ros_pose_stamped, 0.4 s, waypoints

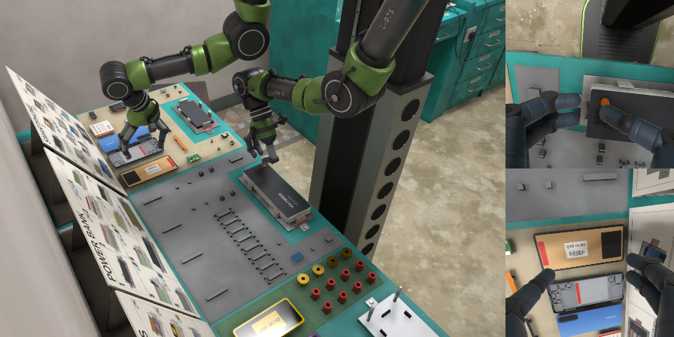R 415 -330 893, 15 0 -99, 99 1 15, 84, tips 0 -51 146, 12 51 146, -12 51 147. L 136 -141 856, 0 -5 -100, 0 100 -5, 20, tips 0 19 129, 12 -18 130, -12 -18 130. Base. Camera 695 623 1670, -42 -61 -67, -83 56 2
right_pose: {position: {x: 0.4148, y: -0.3297, z: 0.8929}, orientation: {x: 0.703, y: 0.707, z: 0.053, w: 0.053}}
right_gripper: {position: 0.0845}
right_thumb: {thumb_x: 0.0000, thumb_y: -0.0510, thumb_z: 0.1456}
right_index: {index_x: 0.0115, index_y: 0.0505, index_z: 0.1463}
right_middle: {middle_x: -0.0115, middle_y: 0.0506, middle_z: 0.1465}
left_pose: {position: {x: 0.1356, y: -0.1415, z: 0.8562}, orientation: {x: 0.001, y: -1.000, z: 0.023, w: 0.002}}
left_gripper: {position: 0.0197}
left_thumb: {thumb_x: 0.0000, thumb_y: 0.0189, thumb_z: 0.1291}
left_index: {index_x: 0.0115, index_y: -0.0179, index_z: 0.1304}
left_middle: {middle_x: -0.0115, middle_y: -0.0178, middle_z: 0.1302}
base: {forward: 0.0000, left: 0.0000, turn_left: 0.000}

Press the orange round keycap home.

right_pose: {position: {x: 0.4147, y: -0.3297, z: 0.8929}, orientation: {x: 0.703, y: 0.707, z: 0.053, w: 0.054}}
right_gripper: {position: 0.0843}
right_thumb: {thumb_x: 0.0000, thumb_y: -0.0505, thumb_z: 0.1454}
right_index: {index_x: 0.0115, index_y: 0.0502, index_z: 0.1463}
right_middle: {middle_x: -0.0115, middle_y: 0.0503, middle_z: 0.1466}
left_pose: {position: {x: 0.1352, y: -0.1398, z: 0.8434}, orientation: {x: 0.001, y: -1.000, z: 0.023, w: 0.002}}
left_gripper: {position: 0.0199}
left_thumb: {thumb_x: 0.0000, thumb_y: 0.0190, thumb_z: 0.1291}
left_index: {index_x: 0.0115, index_y: -0.0180, index_z: 0.1303}
left_middle: {middle_x: -0.0115, middle_y: -0.0179, middle_z: 0.1301}
base: {forward: -0.0001, left: 0.0001, turn_left: 0.000}
